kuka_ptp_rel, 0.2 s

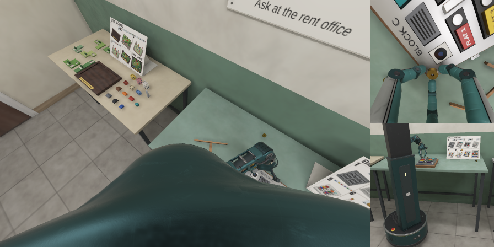R joints 69 14 83 -27 -67 -135, 195 -421 910, 0 0 -100, 34 94 0, 32, tips 0 -24 153, 21 12 152, -21 12 152. Torso joints 831. Base. Head -7 62. Camera 94 -8 1707, 47 -5 -88, -12 -99 0

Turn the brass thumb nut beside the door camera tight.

PTP_REL {A1 -0.03, A2 0.11, A3 -0.22, A4 -0.04, A5 0.05, A6 0.06}
GRIP(28.2)
SET_thumb({thumb_x 0.0, thumb_y 4.7, thumb_z 0.6})
SET_index({index_x -2.0, index_y -0.8, index_z 1.0})
SET_middle({middle_x 2.2, middle_y -0.8, middle_z 1.2})
